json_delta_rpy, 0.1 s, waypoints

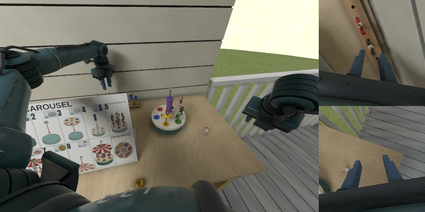R 475 -211 202, 47 -24 -85, -45 -89 0, 46. L 544 520 172, 2 17 -99, 99 -12 0, 30. Base. Head 20 40. Camera 109 29 501, 72 26 -64, 34 -94 0

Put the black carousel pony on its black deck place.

{"right": {"position": {"x": 0.2, "y": 0.8, "z": 0.8}, "rotation": {"roll": -0.2, "pitch": -0.4, "yaw": 0.0}}, "left": {"position": {"x": 0.0, "y": 0.0, "z": -20.0}, "rotation": {"roll": 0.2, "pitch": 0.0, "yaw": -0.3}, "grip": 0.16}, "base": {"forward": -0.1, "left": 0.2, "turn_left": 0.0}, "head": {"pan": -0.6, "tilt": 0.0}}
